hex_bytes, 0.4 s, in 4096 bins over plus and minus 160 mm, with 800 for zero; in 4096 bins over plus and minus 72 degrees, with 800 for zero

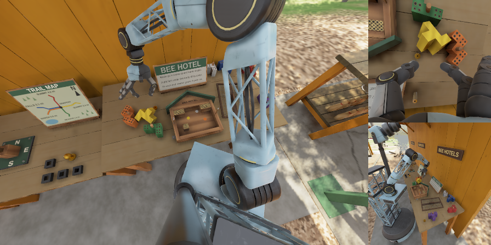R -239 590 458, -6 95 -30, -95 -14 -26, 52, tips 0 -39 176, 30 122 159, 0 37 178, -30 122 159. Base. Camera 759, 0 91 41, 100 0 0

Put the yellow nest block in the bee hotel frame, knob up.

8C675F8D373487F982A71800800800800800800800800800800800800800800800
